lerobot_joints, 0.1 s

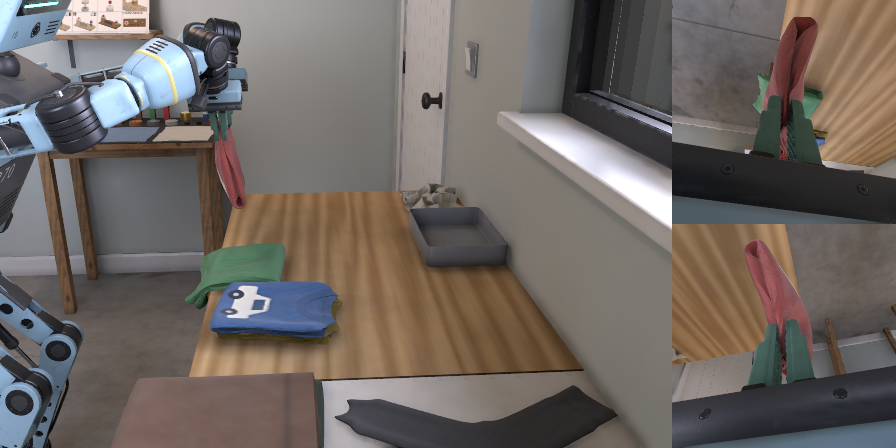R joints 131 19 -77 66 -75 92 -40, 609 -63 270, 3 36 -93, -100 -1 -3, 6. L joints 128 20 -70 68 -79 96 -38, 601 70 272, 2 -36 -93, 100 0 2, 8. Torso joints 363. Base. Camera 820 -1491 602, 3 93 -36, 100 -3 0
{"right_j1.pos": 130.9, "right_j2.pos": 19.3, "right_j3.pos": -76.8, "right_j4.pos": 66.1, "right_j5.pos": -74.6, "right_j6.pos": 92.2, "right_j7.pos": -40.0, "right_grip.pos": 6, "left_j1.pos": 127.7, "left_j2.pos": 20.0, "left_j3.pos": -70.5, "left_j4.pos": 68.4, "left_j5.pos": -78.6, "left_j6.pos": 96.0, "left_j7.pos": -37.6, "left_grip.pos": 7, "t1.pos": 363.2, "forward.pos": 0.0, "left.pos": 0.0, "turn_left.pos": 0.0}

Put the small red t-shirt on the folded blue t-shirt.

{"right_j1.pos": 130.9, "right_j2.pos": 19.2, "right_j3.pos": -76.8, "right_j4.pos": 65.8, "right_j5.pos": -74.6, "right_j6.pos": 92.3, "right_j7.pos": -40.1, "right_grip.pos": 4, "left_j1.pos": 127.7, "left_j2.pos": 19.9, "left_j3.pos": -70.5, "left_j4.pos": 68.1, "left_j5.pos": -78.6, "left_j6.pos": 96.1, "left_j7.pos": -37.7, "left_grip.pos": 4, "t1.pos": 363.2, "forward.pos": 1.1, "left.pos": -30.0, "turn_left.pos": -0.2}
